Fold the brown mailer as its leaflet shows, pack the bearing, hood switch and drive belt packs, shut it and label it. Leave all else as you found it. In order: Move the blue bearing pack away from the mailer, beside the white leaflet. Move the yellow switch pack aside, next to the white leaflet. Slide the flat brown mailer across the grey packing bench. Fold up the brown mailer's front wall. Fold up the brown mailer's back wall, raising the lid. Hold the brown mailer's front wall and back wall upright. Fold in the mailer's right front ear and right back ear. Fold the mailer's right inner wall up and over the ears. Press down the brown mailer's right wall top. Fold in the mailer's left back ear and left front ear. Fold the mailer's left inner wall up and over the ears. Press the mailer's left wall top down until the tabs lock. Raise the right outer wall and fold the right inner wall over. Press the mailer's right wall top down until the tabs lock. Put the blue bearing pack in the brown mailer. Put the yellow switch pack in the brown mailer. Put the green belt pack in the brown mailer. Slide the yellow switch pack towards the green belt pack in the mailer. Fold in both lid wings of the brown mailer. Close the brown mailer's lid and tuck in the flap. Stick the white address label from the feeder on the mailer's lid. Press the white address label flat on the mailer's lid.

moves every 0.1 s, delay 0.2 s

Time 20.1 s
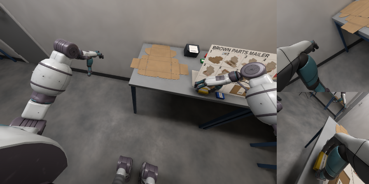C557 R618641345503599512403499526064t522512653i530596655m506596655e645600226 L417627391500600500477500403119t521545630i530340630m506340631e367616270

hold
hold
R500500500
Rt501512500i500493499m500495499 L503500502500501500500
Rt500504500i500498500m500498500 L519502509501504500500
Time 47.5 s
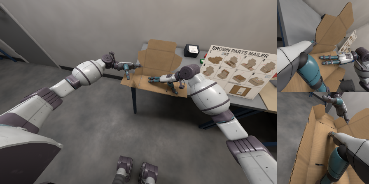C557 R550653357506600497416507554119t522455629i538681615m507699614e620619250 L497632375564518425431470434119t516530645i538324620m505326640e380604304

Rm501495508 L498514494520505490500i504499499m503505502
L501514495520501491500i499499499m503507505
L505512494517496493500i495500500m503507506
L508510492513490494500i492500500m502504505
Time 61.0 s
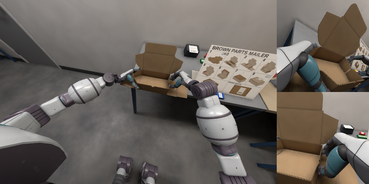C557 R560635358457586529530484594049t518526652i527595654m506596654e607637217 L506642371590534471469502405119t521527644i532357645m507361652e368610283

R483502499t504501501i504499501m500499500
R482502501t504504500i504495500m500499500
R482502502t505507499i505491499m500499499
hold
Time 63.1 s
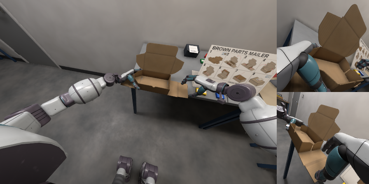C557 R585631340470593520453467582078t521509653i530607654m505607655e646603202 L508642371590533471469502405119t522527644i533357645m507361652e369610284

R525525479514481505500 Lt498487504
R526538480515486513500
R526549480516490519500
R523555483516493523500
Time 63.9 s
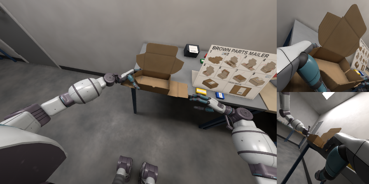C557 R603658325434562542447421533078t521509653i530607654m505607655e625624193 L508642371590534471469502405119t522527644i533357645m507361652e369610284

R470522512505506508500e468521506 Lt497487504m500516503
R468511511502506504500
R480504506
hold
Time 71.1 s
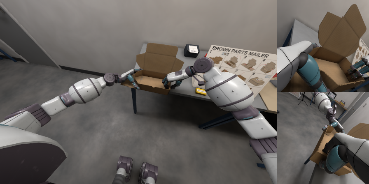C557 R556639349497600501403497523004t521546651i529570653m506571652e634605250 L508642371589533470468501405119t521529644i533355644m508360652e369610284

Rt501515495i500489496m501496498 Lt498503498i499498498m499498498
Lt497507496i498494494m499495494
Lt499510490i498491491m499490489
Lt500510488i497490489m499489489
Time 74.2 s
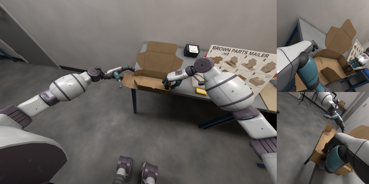C557 R555638349497600501403497523004t521546651i530569653m506571652e634605250 L483633367584533457457494410119t522544630i530341631m506340632e356599278

L517475494520521519500t500489507i500511509m500511509
Rm500494496 L531480500521522518500t500490506i500511508m500511508
L542485503521523517500i500511507m500511507
L547487504521523516500i500511507m500511507
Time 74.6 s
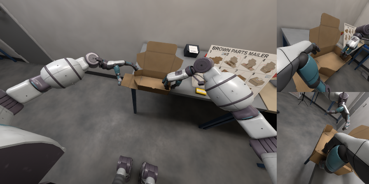C557 R555639349497600501403497523004t522546651i530569653m506571652e633605250 L483624364561563452437502422119t521533640i530352642m506352643e355586290

L549489504521523514500t500498501i500511506m500511505
L550490504520522513500t500497502i500511505m500511503e549497545
L552494502519520510500t500494504i500511503m500511502e550496541
L555497501518520507500t500492505i500510501m500510501
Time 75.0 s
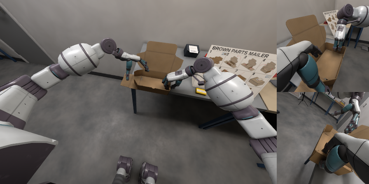C557 R555638349497600501403497523004t522546651i530569653m506570651e633605250 L502618365523590463412504453119t521524646i530367652m506368653e373587310

L556501499517519505500t500490505i500509500m500510500
L555502499516518503500t500489504i500508500m500504500
L552506497513514502500t500489502i500503500m500505500
L548511495509509501500t500490501i500503500
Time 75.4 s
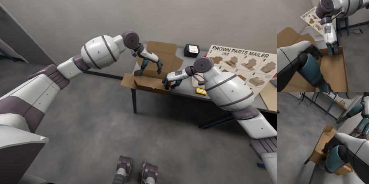C557 R555638349497600501403497523004t522546651i530569653m506570651e633605250 L524617366504599485402501482114t521516651i530381655m506381655e395586326

L536512494505505500500t500491500e528504508
Re502499497 L517506497t500496500
Lt500496500
L498500501500500499500t500499500
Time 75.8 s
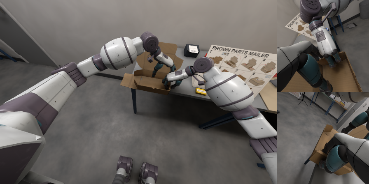C557 R555638349497600501403497523004t522546651i530570653m506571651e633605250 L544621365500600499400500498096t521502653i530386655m506386655e413588332

Lt500494501i500503500m500503500
Lt500499500i500500499m500501500
Rt501511497i499493497 L500506500t500498500i500501500
Rt500509497i499494497m501495497 L498516500500499500500t500494500i500503500m500502500
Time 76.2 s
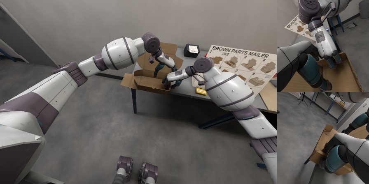C557 R556638349497600501403497523004t522546651i530570653m506571651e634604250 L544621365501600500400501499091t522498654i530387655m506387655e413588333

Rt500508498i499495498m501496498 L497521501500498500500t500500499i500499500m500499500
Rt500507498m501497498 L497519502
R501504500t500506498i500496499m500497499 L497517501
L497519501t500502500i500496500
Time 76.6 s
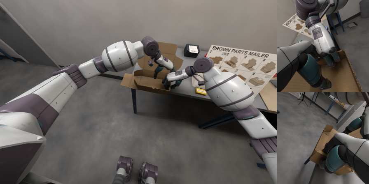C557 R555639349497600501403497523004t521545652i530570653m506571651e634604250 L544626365501600500400501497084t522494654i530390655m506388655e412590331

Rt500507498i500495499 L498515501i500496500
Li500498500m499500500
Li500501500
hold
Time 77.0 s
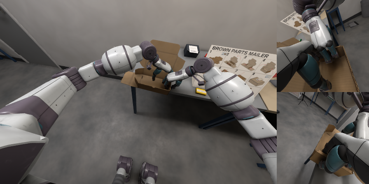C557 R556639349497600501403497523005t521544652i530570653m506570651e634604250 L543632365502600500400502497090t521498653i530386655m506387654e410593329

hold
Rt500514496i500490497m500496499 L500492500
Rt501517495i500488496m500495498 L499482501i500499500m501499500
R501501500 L498477502
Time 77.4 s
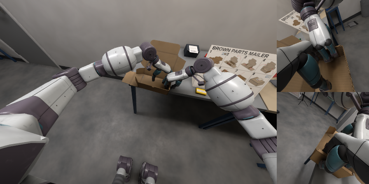C557 R555639349497600501403497523005t522545652i530570654m506569651e634604250 L542633365501600500400501497090t521498653i530387655m505387655e411593329

R501500500t501518494i499487495m501494498 L498480501
R501500500500498500500 L502487500
R502500499500496500500 L505494499
R503500499500495500500 L507498499
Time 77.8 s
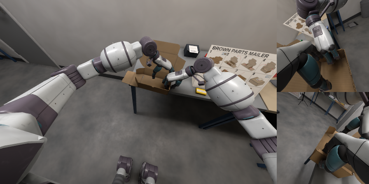C557 R555638349497600501403497523004t522546652i530570654m506569651e634604250 L542625365501600500400501497091t521498653i530387655m506386654e410590330

R503500500500495500500 L507498499
R502500500500495500500 L507498499
R501500500500496500500 L506498499
R501502500 L504498499
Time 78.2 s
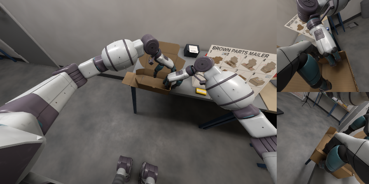C557 R556638349497600501402497517004t522545652i529570654m507568651e634604251 L544623365501600500400501497091t521498653i530386655m506386654e413589331

R501504500500499500500
hold
hold
L500501501
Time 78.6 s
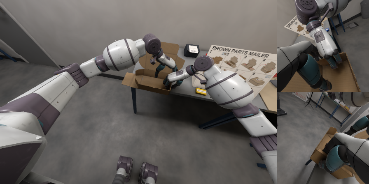C557 R557639349497600501401497513003t522545652i529570654m507568651e634604251 L546622364501600500400501497091t521498653i530386655m506386654e414589332

hold
Rt500516495i500488496 L500502501
Rt500514496i501490497m500495498 L501509501500501500500
Rt499512497m500496498 L502517501500503500500
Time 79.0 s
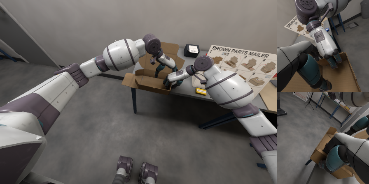C557 R557639349497600501401497513003t522545652i529570654m507568651e634604252 L546622365501600500400501497091t521498653i530386655m506386654e414589332

Rt499511497i500491497 L501519501
Rt499510497i499492497m500497498 L499517501
L497520501e497504497
Rt499510497m500497499 L496525501i500501500
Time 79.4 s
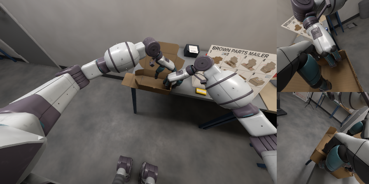C557 R557639349497600501401497513004t522545653i530570654m507568651e634604252 L547626365502600500400502500091t521498653i530386654m506386654e415591331

Rt500510497i500493498 L497525502i500503501
Rm500498499 Li500506501
R499504501 Li499510502
Ri500495498 Li499512502
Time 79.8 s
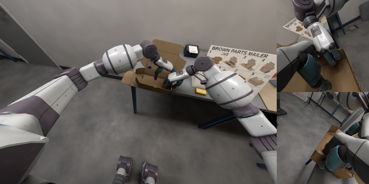C557 R558639350497600501401497513005t521544653i529570654m506568651e634604252 L546628366507600500400507500094t521498653i530380653m506386654e412593330

Li499514503
Rm500499500 Li498515503
Li498517503
L497522502i498517502
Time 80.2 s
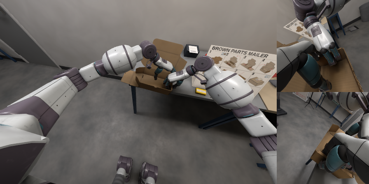C557 R558639349497600501401497513005t521543653i529569654m506568651e634604252 L546628366509600500400509500094t521498653i531380653m506386654e412594329

L495524502i499517502
L494526502i499517502
L494526503i499518502
L494526502i499519501
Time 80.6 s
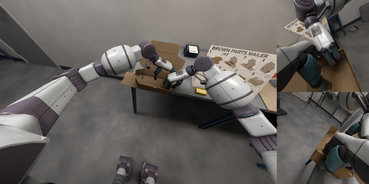C557 R557639350497600501401497513005t520544653i529570654m506569652e634604252 L546628366510600500400510500093t521498653i530382654m506386654e411594329

L495526502i498521501
Li498523501
Li498524502
Li498525501
Rt502509498i500493498 Li498526501
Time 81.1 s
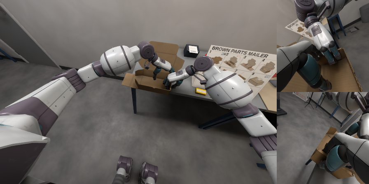C557 R557639350497600501401497513005t520545653i529571654m506569652e634604252 L545629366511599500401511500094t521498653i530381654m506386654e410595328

Rt502511497i500491497m500496498 Li499528501
R501505501t502513496i500490496 L496526503i499528501
R501507501t502514496i500488496m500494498 L495527504i499529501
R501508501 L495528504i498530501
R501509501 L495529504i498531501
R501510501 Li498532501
Li498533500
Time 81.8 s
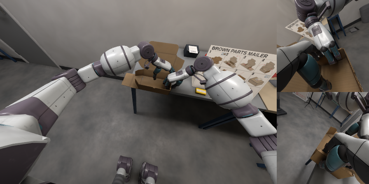C557 R557639350497600502401497513004t520545653i530571654m506569652e634604253 L545629367511599499401511500094t521498653i531381654m506386654e410595329

Li498535500
Li497536500
Li497536500
Rt503515495 Li497537499
Rt502511497i500492497m500496498 L494527504t500502500i498535500m500498500
R502508501t501504499i500497499m500499499 L496520503t500505500i498532501m500495500
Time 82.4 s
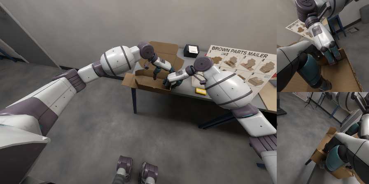C557 R557639350497600502401497513004t520545653i530570654m506568652e634604253 L545629367512599499401512501093t521498653i530382654m506386654e410595329

R502506501t500499500i500501500m500501500 L498511502t500509500i498530503m500491500
R501504501 L500503501t500508500i497527504m500490500
R501502501t500499500 L498496501500498510500t500510499i498520504m500489500
R501500501t500499500i500500499m500501500 L493486501500498508500t500510497i498506501m499484498
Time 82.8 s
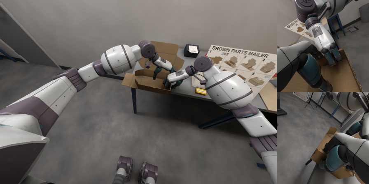C557 R557639349497600501401497513007t521544653i530572655m506570652e633604252 L545627365509600499400509500102t521505653i529385656m506381655e410594329

R501499501t500497500i500502500m500502500 L485477500499496506500t500509497m500488497
Rt501494499i500508500m500507500 L468476498497488503500t500506497i501482497m500494498e471484498
Rt502490500i500511501m500511501 L450484495494479501500i502479496m500499499
R499500499t501488500i500512500m500515501 L438490494492473499500i502478494
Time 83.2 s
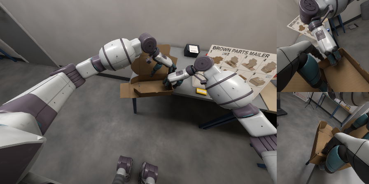C557 R557639349497600501401497513013t520540653i530573654m506573653e633604251 L540619365502600498400502495117t521516650i527394658m506364652e410589330

Rt501489500i500511500m500513501 L436493494491470497500i502483495
Rt500490500i500511500m500511501 L444499498492469496500
Rt500490500i500511500m500510501 L454504502493468496500
Rt500490500i500511500m500510500 L461508506494467496500
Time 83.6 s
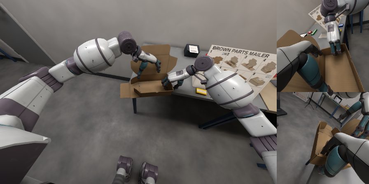C557 R557638349497600501401497513041t521527653i530588655m506590654e634604251 L515615362508599489411502454119t521518649i530368652m506365652e386586320

L464509508495466495500e467499470
Rt500496500m500503500 L465510508496466494500e471500471
L464510508496465494500e476502473
L465511507495465494500
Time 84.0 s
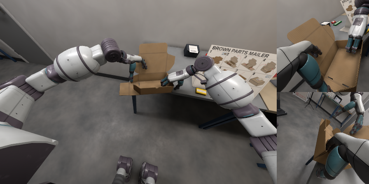C557 R557639349497600501401497513064t521517653i530600655m506601654e633604251 L498618365522597488444503417119t521518649i530366651m506365652e368586306

L468510507496467495500
L480507505498479497500
hold
hold
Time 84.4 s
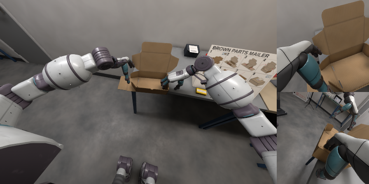C557 R557638349497600501401497513065t521516653i530601655m506601654e634604251 L484621369535594496490500401119t521518649i530366651m506365652e359587295

hold
hold
hold
R499500499 L500501499
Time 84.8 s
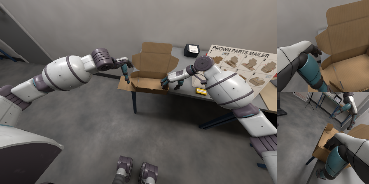C557 R557639349497600501401497513065t521516653i530601655m506601654e633604251 L484621369535594497492500400119t521518649i530366651m506365652e358587294

hold
hold
hold
R497480500t500497500i500503500m500503500
R494460501500501500500t500494500i500506500m500506500
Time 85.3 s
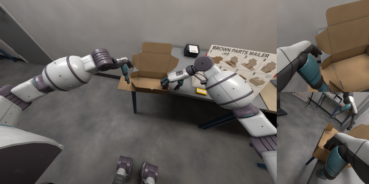C557 R557639349497600501401497513065t521516653i530601655m506601654e634604251 L484621369535594497492500400119t521518649i530366651m506365652e358587294

R487458505500506500500t500491500i500509500m500509500
R479471510499511500500t500490500i500510500m500510500
R470487517499519499500
R463500522500526498500i500503500 L499502500499498499500
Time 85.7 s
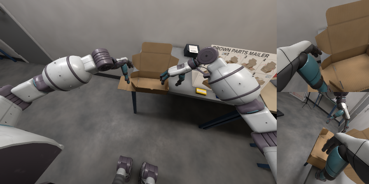C557 R553625350497600501402497519079t521508653i530608655m506608655e634600255 L484621369535594497492500400119t521518649i530366651m506365652e358587294

R461510522500526499500 L491511500500489495500
R466516519500523499500 L483522500501479490500
R477527512500516499500 L484531501501479483500
R487536506501509500500 L490534503502487480500e487513464
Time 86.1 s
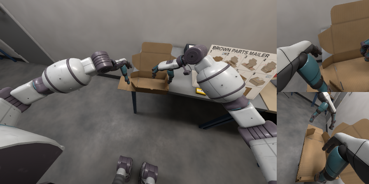C557 R538625359499600499414500552090t521503653i530613655m506613654e627603262 L482624369540592501503500400119t521518649i530366651m506365652e357588292

R496539503 L500527505502501484500e489502477
R500536501 L510516505502513489500e493492495
R501529500 L516508506501521493500
R500522500 L516504505500524496500
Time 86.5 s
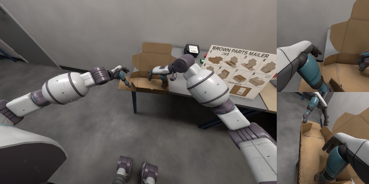C557 R533639362500600500421500562090t521503653i530613655m506613654e621611262 L481636371560580507513499401119t521518649i530366651m506365652e353593280

R500511500 L510499505501516498500
hold
hold
Rm500502501
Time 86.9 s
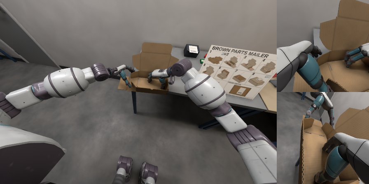C557 R533645362500600501421499561090t521502653i530613655m506612654e620613260 L486637372564577491487500401119t521518649i530366651m506365652e352587286

hold
Rt501501501
Rm500503501 L500500502
L501500503
hold
Rm500503502
hold
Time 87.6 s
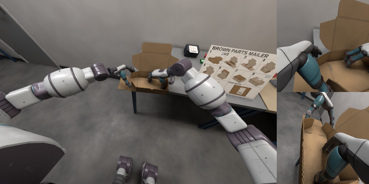C557 R533644362500600501421500562090t521503653i530613655m506612654e620613260 L486637372564576492487500401119t521518649i530366651m506365652e352587286

Rm500504502
R501512500 L500500500t500497502i500505502m500504502
R501515500 L500500498501499501500t500494503i500508503m500507502
R501517499 L501500497502498502500t500491504i500511503m500510502
